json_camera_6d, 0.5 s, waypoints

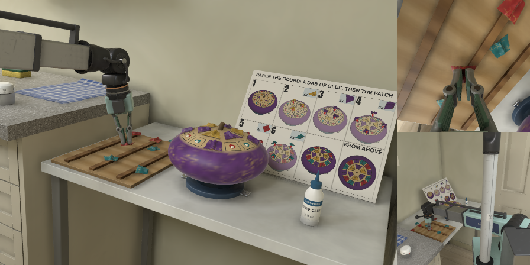R -212 17 1136, 10 93 34, 99 -13 7, 5. Base. Camera 1215, 8 -95 -29
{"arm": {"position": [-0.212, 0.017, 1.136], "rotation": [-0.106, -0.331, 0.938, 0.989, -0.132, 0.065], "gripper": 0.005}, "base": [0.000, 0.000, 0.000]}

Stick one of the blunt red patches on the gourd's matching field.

{"arm": {"position": [-0.087, -0.063, 1.061], "rotation": [0.399, -0.222, 0.890, 0.917, 0.129, -0.378], "gripper": 0.000}, "base": [0.000, 0.000, 0.000]}
